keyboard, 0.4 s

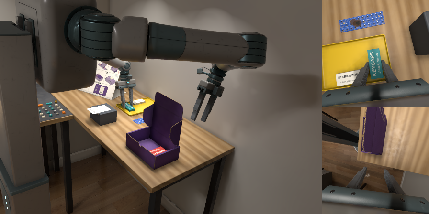R 222 525 1060, -26 94 -22, 73 34 59, 66. L -145 745 1600, 16 97 -21, -79 0 -61, 46. Base. Camera 766, 4 42 91, 100 -10 0

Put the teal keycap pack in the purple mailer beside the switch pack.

L> d1 r11 s2 x3
